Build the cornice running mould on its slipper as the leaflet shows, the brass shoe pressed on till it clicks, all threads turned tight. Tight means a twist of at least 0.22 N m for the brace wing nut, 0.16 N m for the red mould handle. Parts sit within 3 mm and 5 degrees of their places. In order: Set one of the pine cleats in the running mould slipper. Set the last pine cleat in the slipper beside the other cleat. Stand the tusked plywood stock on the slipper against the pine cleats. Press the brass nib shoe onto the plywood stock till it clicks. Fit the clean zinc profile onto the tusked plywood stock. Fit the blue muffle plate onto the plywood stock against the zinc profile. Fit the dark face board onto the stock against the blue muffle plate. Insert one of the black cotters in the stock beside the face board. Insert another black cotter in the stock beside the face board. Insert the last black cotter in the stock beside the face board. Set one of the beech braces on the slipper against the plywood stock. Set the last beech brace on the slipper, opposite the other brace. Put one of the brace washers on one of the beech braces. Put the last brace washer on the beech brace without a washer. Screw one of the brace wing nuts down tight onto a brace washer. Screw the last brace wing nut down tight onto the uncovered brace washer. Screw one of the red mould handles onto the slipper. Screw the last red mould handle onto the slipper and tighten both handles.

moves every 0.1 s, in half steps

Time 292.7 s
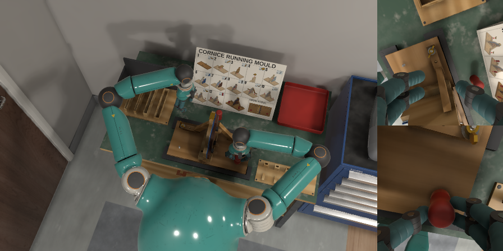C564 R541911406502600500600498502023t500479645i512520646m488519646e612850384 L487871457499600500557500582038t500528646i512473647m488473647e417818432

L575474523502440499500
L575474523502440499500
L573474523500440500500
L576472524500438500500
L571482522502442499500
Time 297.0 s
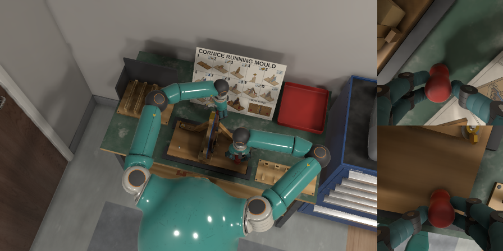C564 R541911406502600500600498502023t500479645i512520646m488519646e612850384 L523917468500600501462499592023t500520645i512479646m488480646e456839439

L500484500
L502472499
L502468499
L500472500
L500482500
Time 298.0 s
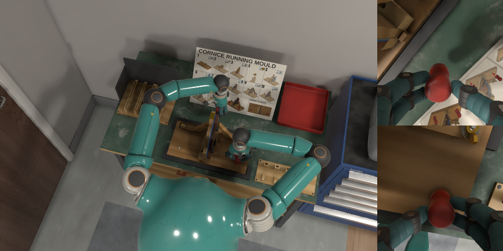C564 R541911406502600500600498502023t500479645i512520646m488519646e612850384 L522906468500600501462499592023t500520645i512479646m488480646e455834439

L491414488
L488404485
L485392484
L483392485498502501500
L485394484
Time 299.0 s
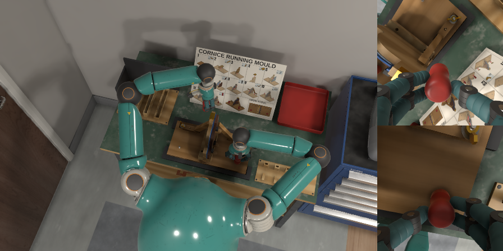C564 R541911406502600500600498502023t500479645i512520646m488519646e612850384 L504866452500600502467499594023t500520645i512479646m488480646e434810432

L429536437498504501500e415506490
L439562446498504501500e429516493
L443580451498504501500e438524496
L446582454497504499500e445526496
L446584454
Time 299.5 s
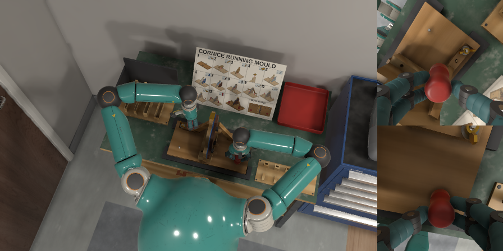C564 R541911406502600500600498502023t500479645i512520646m488519646e612850384 L488884438501600501470499595023t500520645i512479646m488480646e415814430

L448584454498504501500
L450582455
L454574460499502498500
L463560469499502498500
L474544478
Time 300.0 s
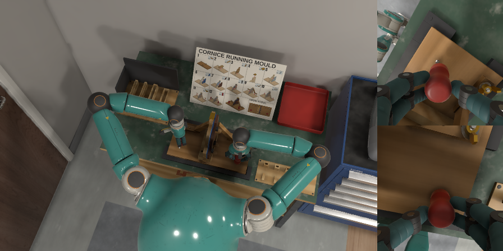C564 R541911406502600500600498502023t500479645i512520646m488519646e612850383 L476904428502600500473500596023t500520645i512479646m488480646e404823429

L489522487
L497506497
hold
hold
L502506499
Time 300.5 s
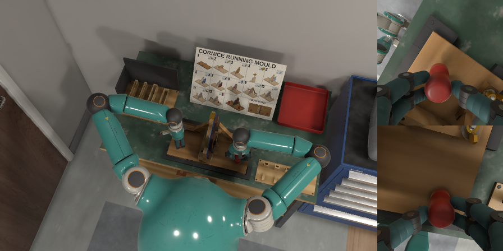C564 R541911406502600500600498502023t500479645i512520646m488519646e612850384 L475906427502600500473500596023t500520645i512479646m488480646e402824428

L502512499502502499500
L502512499
L502508499
L500508500
L500510500e503500501
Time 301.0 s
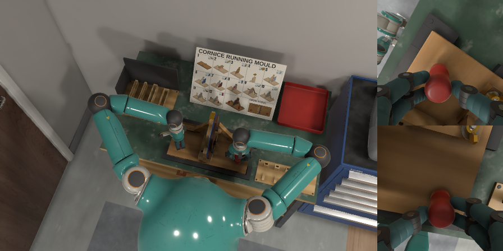C564 R541911406502600500600498502023t500479645i512520646m488519646e612850384 L475909427502600501474499596023t500520645i512479646m488480646e403825429

L500512500e507498502
L502512499
L500508500
L500506500
hold
hold
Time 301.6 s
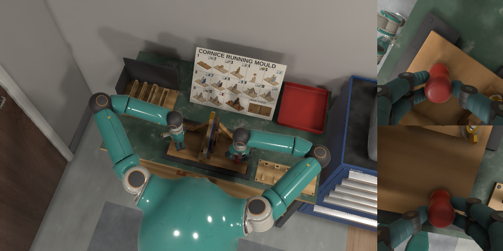C564 R541911406502600500600498502023t500479645i512520646m488519646e612850384 L475911427502600501474499596023t500520645i512480646m488480646e404825430

L500502500502518499500
L499502498502540499500
Ri500491497 L499504498500560500500
L500504500498576501500
L500502500498592501500e503500501
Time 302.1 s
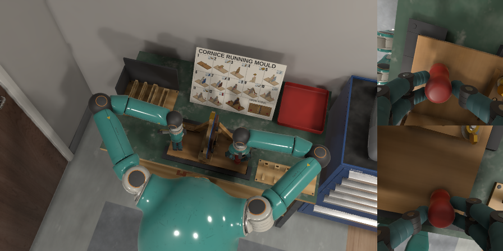C564 R541911406502600500600498502023t500479645i512520646m488519646e612850384 L475911427502600501514499599023t500520645i512480646m488480646e403827430

L500502500500604500500
L501502497500608500500
L499502498500610500500e505502502
L499502498498610501500
L499502498498610501500
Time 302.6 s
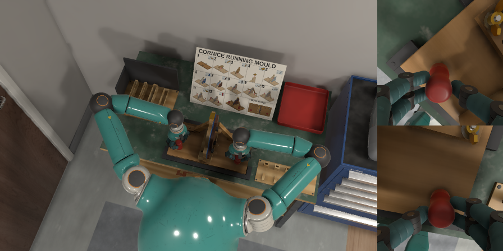C564 R541911406502600500600498502023t500479645i512520646m488519646e612850384 L476911426501600498590500543023t500520645i512480646m488480646e404827430

L499502498500610500500
L499502498500608500500e508502503
L499502498500610500500
L499502498500608500500
L497502499500608500500e507500502
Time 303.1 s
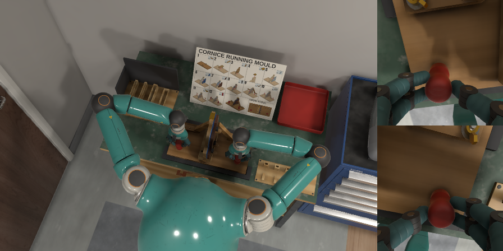C564 R541911406502600500600498502023t500479645i512520646m488519646e612850384 L476911426498600499584501446023t500520645i512480646m488480646e405829432

L497502499501610502500
L497502499501610502500
L497502499498608501500e501506504
L497504499498608501500
L497502499500608500500e498502501
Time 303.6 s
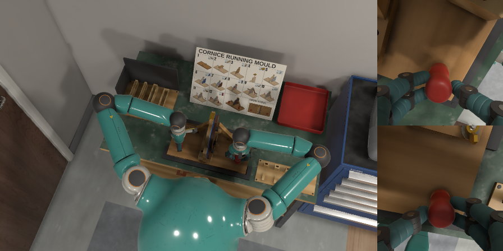C564 R541911406502600500600498502023t500479645i512520646m488519646e612850384 L475911426496600501499501400023t500520645i512479646m488480646e406829432

L497502499500610500500
L498502501500608500500e496500500
L498502501500608500500
L498502501500608500500e495502498
L498502501498610501500
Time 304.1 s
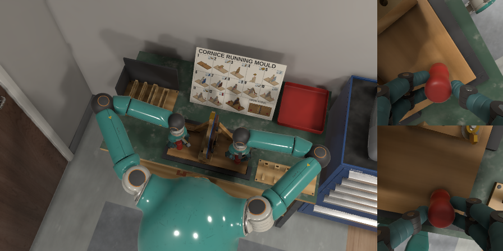C564 R541911406502600500600498502023t500479645i512520646m488519646e612850384 L475911426498600504414501448023t500520645i512479646m488480646e405829431

L498502501498602501500e495502498
L498502501500564500500
hold
hold
hold
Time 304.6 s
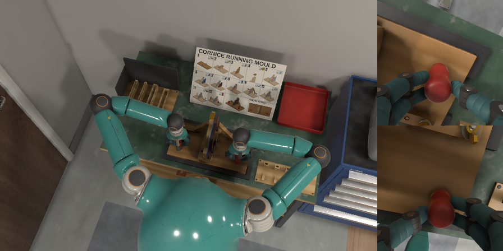C564 R541911406502600500600498502023t500479645i512520646m488519646e612850384 L475911426500600505400500495023t500520645i512479646m488480646e404830431

R502500499499496503500t500507498i500495499m500495499 L500500500496494501500t500494498i500505499m500505499
R500498500498484505500t500500501i500499500m500499500 L500496500494482500500t500501500i500501500m500501500
R500498500499446503500t500498500i500501500m500501500 L502496499496442500500t500502500i500499500m500499500
R500498500500410500500t500497500i500503500m500503500e502494499 L501498497497402499500t500502500i500497500m500497500e501492497
R500500500500394500500t500497499i500503500m500504500 L499500498500386500500t500502500
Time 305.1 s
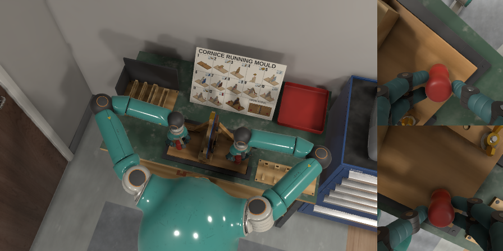C564 R541911406500600499592501538028t500477646i512522647m488521647e613850383 L475911426499600501410500456028t500522646i512478646m488477647e404829431

R500500500500390500500 L500498500502382499500
R500500500500390500500i500501500 L502500499500382500500e500496500
R502500499500388500500 L502500499500382500500t500502500
R502500499500390500500 L502500499500384500500
R502500499500390500500e501496497 L502500499502382499500e502496499
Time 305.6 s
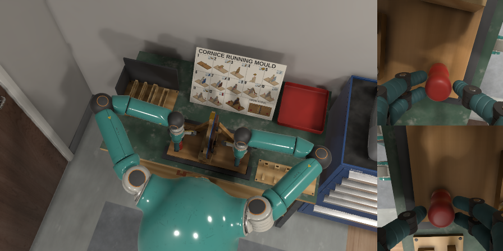C564 R541911406500600499515501599032t500475645i512524647m488524647e613850383 L475910426500600501498501400032t500525646i512476646m488476647e404829431

R500500500498390501500i500501500 L501502502500382500500
R500500500498388501500 L501500502500380500500e506496500
R500502500500388500500 L501500502500380500500
R503500501500390500500m500501500 L503500501502382499500e502492499
R503500501500390500500 L500500500500382500500
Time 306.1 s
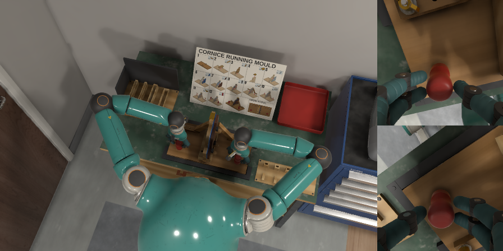C564 R542911406500600499423500563033t500475645i512525647m488524647e613850382 L475910426500600501588501453032t500525646i512476646m488476647e405827431

R501500502500390500500 L500500500500384500500
R501500502500388500500e500496500 L499500503500382500500e502496499
R499500503500390500500 L499500503501382502500
R500500500500388500500 L501500502501380502500
R500502500500390500500 L500502500500382500500e502496499
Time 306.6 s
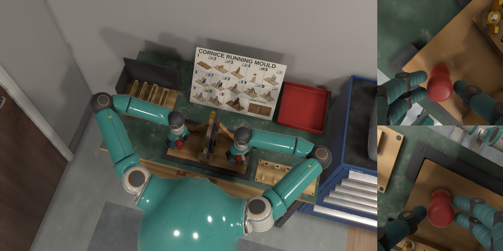C564 R542911407500600499406499466033t500474645i512525647m488525647e613850382 L475910426499600501582500557032t500525646i512476646m488476647e405827431

R498500501500390500500 L498500501502382499500
R498500501500390500500 L498498501500382500500
R498500501500388500500e500496500 L500500500500382500500e499496498
R500500500500390500500 L500502500500382500500
R500500500500388500500 L500500500500380500500
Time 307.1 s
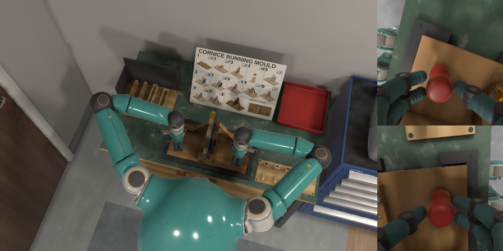C564 R541911407500600499480499402033t500474645i512525647m488525647e613850383 L475910427500600501487499599032t500525646i512476646m488476647e405825430

R498500501500390500500 L497500499500382500500e501494497
R498500501500390500500 L497500499500382500500
R500500500500390500500 L499500498500390500500
R499500498500388500500e500496500 L500500500500430500500
R499500498500396500500 L500500500
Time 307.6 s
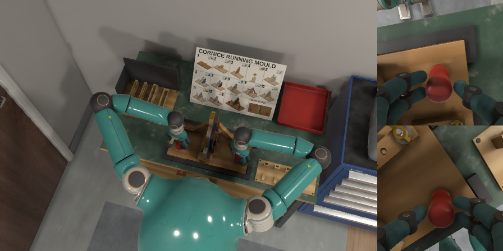C564 R541911407500600499574500433033t500474645i512525647m488525647e613850383 L475910426500600501411499546032t500525646i512476646m488476647e405825430

R500500500500436500500
R500500500500478500500 L500500500500500500500
hold
hold
Rt500504500i500495500m500495500 Lt500495500i500504500m500504500
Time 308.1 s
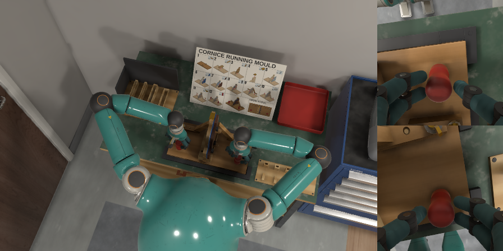C564 R541911407500600499590500457033t500475645i512525647m488525647e613850383 L475910426500600501411499545032t500525646i512476646m488476647e405825430

R500500500500504500500t500505500 L500500500500504500500i500505500m500505500
R500500500500508500500i500495500m500494500 L500500500500508500500t500495500m500505500
R500500500500516500500t500501500i500498500m500498500 L500500500500516500500t500499500i500505500m500501500
R500500500500540500500t500509497i500493498m500493498 L500500500500540500500t500494498i500503499m500504499e502496499
R501500502500568500500t500518493i500486495m500487495 L500500500500568500500t500485494i500510496m500511496
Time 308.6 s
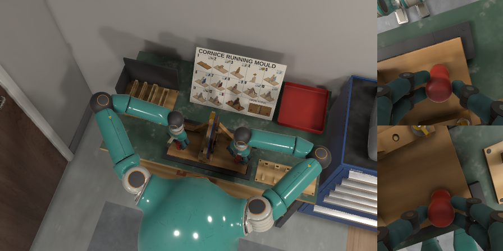C564 R541911407500600499578500437025t500478645i512520647m488520647e613850383 L475910426500600501423499564025t500522646i512480647m488479647e405825430

R501500502500592500500t500524489i500482492m500482492 L501500502500590500500t500477490i500516494m500517494
R501500502500606500500i500483493m500483493e501496497 L501500502500604500500t500477490i500516494m500518494e502502499
R502500499500612500500t500523490i500482493m500482493 L502500499500612500500t500477490i500517494m500518493
R502498499500612500500t500523490i500481493 L502500499500612500500m500519493
R502498499500612500500 L502500499500610500500m500518493e503504501
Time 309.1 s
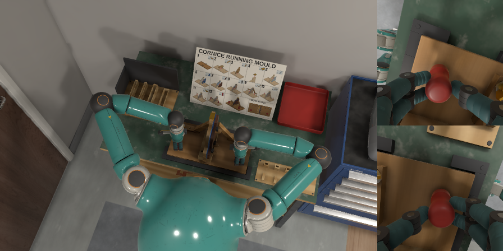C564 R541911407499600499491499400022t500480645i512519646m488519646e613850383 L475911427500600501510499600022t500520645i512481646m488480646e405826430

R502500499500614500500e500496500 L502500499500612500500
R502498499500614500500 L501500497500612500500
R501498497500614500500 L501500497500612500500
R501500497500614500500 L501500497500614500500e503504501
R501500497500612500500 L500500496500614500500
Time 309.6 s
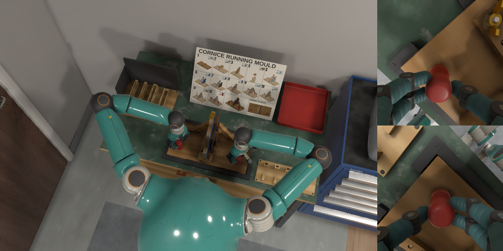C564 R542911407499600499409499459022t500480645i512519646m488519646e613850382 L476911427500600501591500542022t500520645i512481646m488480646e405827431

R501498497500612500500e500494500 L499500496500612500500e500500500
R499498498500614500500 L499500496500610500500
R499500498500614500500 L499500496500610500500
R499500498500612500500 L499500496498612501500e502498499
R499498498500612500500 L497500497498614501500
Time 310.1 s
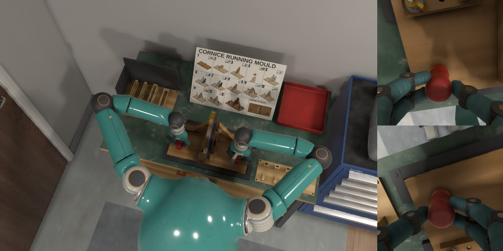C564 R542911406500600499419500558022t500480645i512519646m488519646e613850382 L476911426500600501582501443022t500520645i512481646m488480646e405827431

R499498498500612500500e500494500 L497500497500612500500
R497498499500614500500 L497500497500612500500
R497498499500614500500 L496500500500612500500
R497498499500612500500 L496500500500610500500e497502497
R497500499500614500500 L496500500500612500500
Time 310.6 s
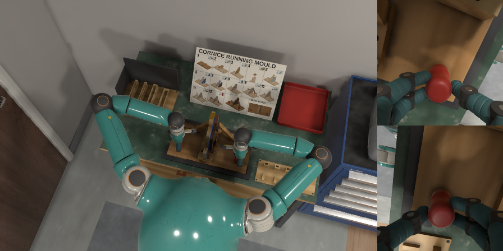C564 R541911406500600499510501600022t500480645i512519646m488519646e613850382 L475911426500600501493501400022t500520645i512481646m488480646e404828431

R498500501500614500500 L496500500500612500500
R498498501500614500500 L496500501498612501500e498502501
R498498501500612500500 L496500501499610503500
R498500501500612500500e501494502 L498500501500610500500e500498500
R499500503500614500500 L498500501500612500500
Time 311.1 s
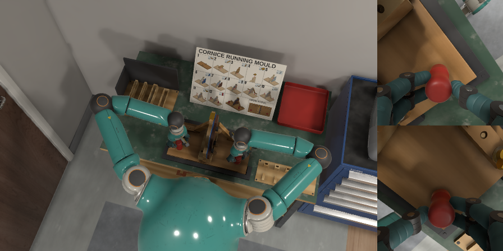C564 R541911406500600499592501540022t500480645i512519646m488519646e613850383 L475911426500600501410500456022t500520645i512481646m488480646e404829431

R499498503500606500500 L499498503500604500500
R501498502500564500500 L499500503500564500500
R500498500500524500500 L498500501500524500500
hold
hold
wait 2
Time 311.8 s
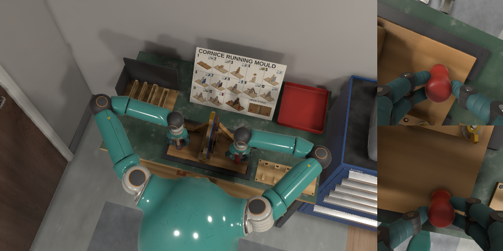C564 R541911406499600499600501502022t500480645i512519646m488519646e613850383 L475911426500600501400500494022t500520645i512481646m488480646e403830431

hold
R500496500
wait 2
R500496500500494500500t500512496i500490497m500491497 L500500500500494500500t500489496i500508497m500509497
R500496500500482500500t500501500i500499500m500499500 L500500500500482500500t500500499i500501500m500501500
R499496498500448500500t500499500i500501500m500502500 L500500500500446500500t500501500i500499500m500499500e504492499
R499498498500412500500t500498500i500503500m500503500 L500500500501410502500t500502500i500497500m500498500
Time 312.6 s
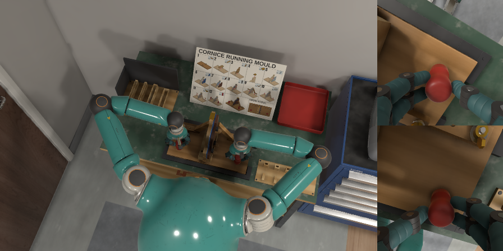C564 R541911406500600499598501520026t500478645i512521647m488520647e613850383 L475911426500600501403500475025t500522645i512480646m488479647e403829431

R500500500500394500500t500498499e500496500 L500500500501394502500t500502500i500497500m500497500
R500500500500388500500 L500500500500390500500t500502500
R500500500500390500500 L500500500500390500500
R501502497500390500500i500501500m500501500 L502500499500390500500t500501500i500499500e504496500
R502500499500390500500t500499501m500501500 L502498499502390499500t500501500
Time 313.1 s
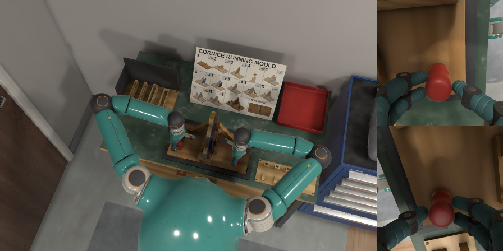C564 R541911406500600499535501594030t500476645i512523647m488523647e613850383 L475911426499600501470500405030t500524645i512477646m488476647e404829431

R502500499500390500500 L502498499502390499500
R502500499498390501500m500501500 L500500500500390500500t500501500i500499500e502496499
R502500499498390501500i500501500e501496497 L500500500500390500500
R501500502500390500500 L503500501502390499500
R501498502500390500500t500499500 L503500501502392499500
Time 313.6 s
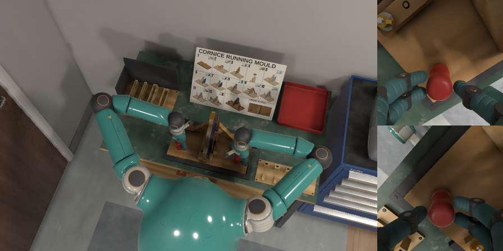C564 R542910406500600499438500578032t500475645i512524647m488524647e613850382 L475910426500600501566501424032t500525645i512476647m488476647e405827431

R500502500500388500500 L500502500500390500500
R501500502501390502500 L501500502500390500500e502494499
R501500502500390500500e499496503 L501500502500390500500
R501500502500390500500 L501498502500390500500
R499498503500388500500 L499498503500388500500
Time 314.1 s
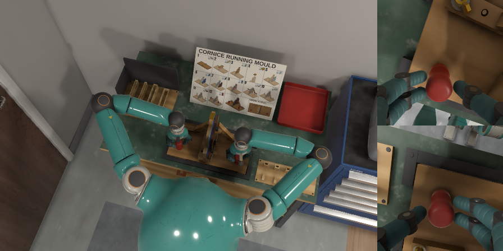C564 R542911406499600499401499487033t500474646i512524647m488524647e613850382 L476911426500600501599500516032t500525645i512476647m488476647e405827431

R498500501500388500500 L498500501500388500500e504496499
R498500501500390500500 L500500500500390500500
R500500500500390500500 L500500500500390500500
R500500500500390500500 L498502501500390500500
R500500500500390500500e500496500 L498500501501392502500e502492499
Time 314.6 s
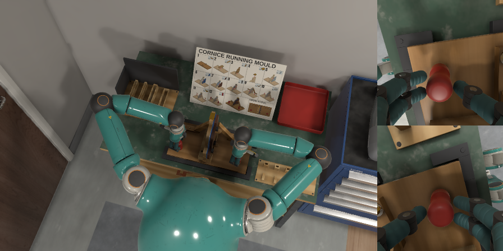C564 R541911407500600499460499408033t500474646i512524647m488524647e613851383 L475911426500600501536499593032t500525645i512476647m488476647e405827431

R498500501500390500500 L498500501501390502500
R498500501500390500500 L500498500502390499500
R498500501500390500500 L499500498500390500500e497496499
R499500498501390502500 L499500498500390500500
R499500498501390502500 L500500500500390500500
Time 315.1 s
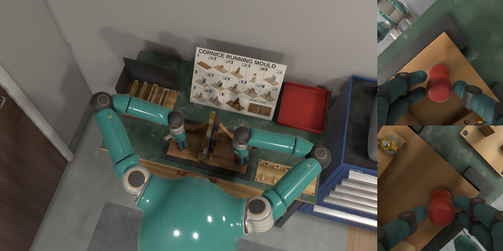C564 R541910407499600499557500418033t500474646i512524647m488524647e613850383 L475910426499600501440499580032t500525645i512476647m488476647e405825430

R499500498500396500500 L499502498500396500500e499492498
R500500500500436500500 L498500501500436500500
R500500500500476500500 L500500500500476500500
hold
L500500500
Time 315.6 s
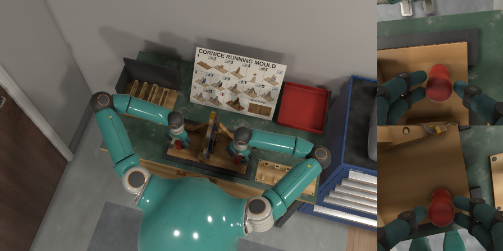C564 R541911406499600499590500456033t500474646i512524647m488524647e613851383 L475911426500600501409499541032t500525645i512476647m488476647e405824430

hold
hold
hold
R500502500
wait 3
Rt500505500i500495500m500495500 L500500500500502500500t500496500i500505500m500505500
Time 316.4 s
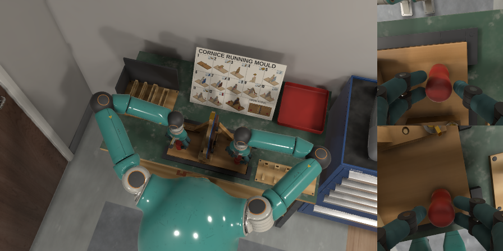C564 R541911406499600499590500455033t500474646i512524647m488524647e613851383 L475911426500600501409499541032t500525645i512476647m488476647e405824430

R500500500500502500500 L500500500500504500500
R500500500500508500500t500505500i500495500m500495500 L500500500500508500500t500496500i500505500m500505500
R500500500500516500500t500501500i500499500m500499500 L500500500500516500500t500501500i500505500m500501500
R500500500500540500500t500509497i500493498m500493498e500492500 L500500500500540500500t500492497i500506498m500507498
R500500500500568500500t500518493i500486495m500486495 L500500500500568500500t500482493i500513495m500513495
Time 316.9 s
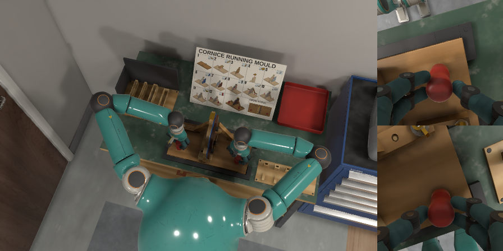C564 R541911406499600499577500437024t500479645i512520647m488520647e613851383 L475911426500600501421499561024t500522645i512480647m488480647e405825430

R500500500500592500500t500524489i500482493m500482493 L500500500500592500500t500479491i500515494m500516494
R500500500500606500500 L501500502500604500500t500480492e498502501
R502500499500612500500t500523490i500482493 L500500500500610500500m500516494
R502498499500612500500m500483493 L500498500500612500500i500515495e504502500
R502498499500612500500 L502500499500612500500t500478491i500517494m500518494
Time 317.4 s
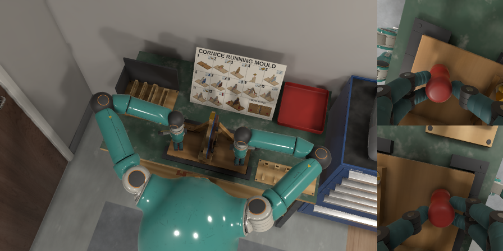C564 R541911407499600499489499401022t500480645i512519646m488519646e613851383 L475911427500600501507499600022t500520644i512481646m488481646e405826430

R501500497500612500500 L502500499500612500500t500477490i500517493m500519493e503500501
R501498497500612500500 L502498499500612500500
R501498497500614500500e500494500 L501500497500614500500m500518493
R501498497498614501500 L499500498500614500500
R501498497498612501500 L499498498500612500500e502500499
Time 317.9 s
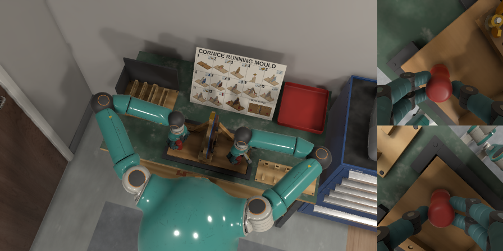C564 R542911407499600499409499459022t500480645i512519646m488519646e613851382 L475911426499600501590500544022t500520644i512481646m488481646e405827431

R500498496500612500500 L499500498500612500500
R499500496499612498500 L499500498500612500500
R499500496500612500500e500496500 L499498498500612500500e500500500
R499498496500614500500 L499500498500614500500
R499498496500614500500 L499500498500614500500
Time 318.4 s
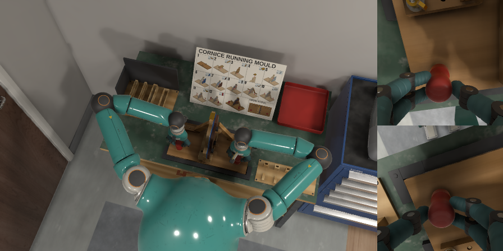C564 R542911406500600499419500559022t500480645i512519646m488519646e613850382 L476911426499600501583501444022t500520644i512481646m488481646e405828431

R499498496500612500500 L497498499498612501500e498502501
R497498497500612500500 L497498499498612501500
R497500499500612500500e499500503 L497500499500612500500e497498499
R497498499500612500500 L497500499499612498500
R497498499500612500500 L497498499500612500500
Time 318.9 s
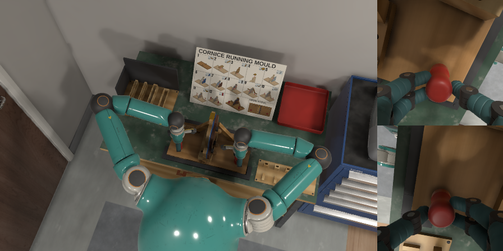C564 R541911406500600499510501599022t500480645i512519646m488519646e613851383 L475911426500600501493501400022t500520644i512481646m488481646e404828431

R498498501500614500500 L498500501500612500500e498502501
R498498501500612500500 L498500501498612501500
R498500501500612500500 L498500501498612501500e498500501
R498498501500614500500e501494502 L498500501500614500500
R498498501500612500500 L498500501500612500500e498500501
